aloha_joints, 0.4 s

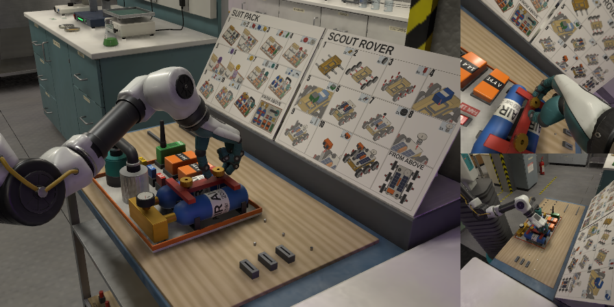R joints 21 17 87 -1 -75 28, 539 -395 80, -1 -1 -100, 87 -50 0, 31, tips 16 24 124, 23 70 125, 7 69 125, -10 40 66, -21 39 60. Torso joints 445. Base. Camera -265 -833 535, 81 41 -42, 45 -89 0
[0.367, 0.299, 1.515, -0.020, -1.316, 0.494, 0.32, 0.016, 0.024, 0.124, 0.023, 0.070, 0.125, 0.007, 0.069, 0.125, -0.010, 0.040, 0.066, -0.021, 0.039, 0.060, 0.445, 0.000, 0.000, 0.000]

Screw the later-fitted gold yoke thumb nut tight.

[0.397, 0.521, 1.470, 0.722, -1.276, -0.364, 0.32, 0.016, 0.023, 0.124, 0.024, 0.069, 0.125, 0.007, 0.070, 0.125, -0.010, 0.041, 0.066, -0.021, 0.039, 0.059, 0.445, 0.000, 0.000, 0.000]
